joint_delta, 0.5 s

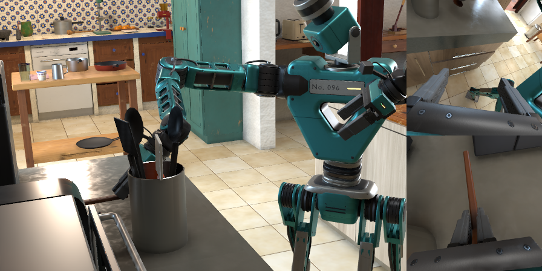R joints 106 51 -121 90 -129 68 93, 607 -406 69, 55 -48 -69, -65 -76 1, 15. L joints 61 49 -32 128 -72 80 4, 341 79 218, 4 -76 -65, -95 -24 22, 94. Torso joints 207. Camera 1663 364 575, -86 -44 -28, -44 90 -4

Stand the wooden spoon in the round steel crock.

R650547510600534580285485 L499500500500499499499500
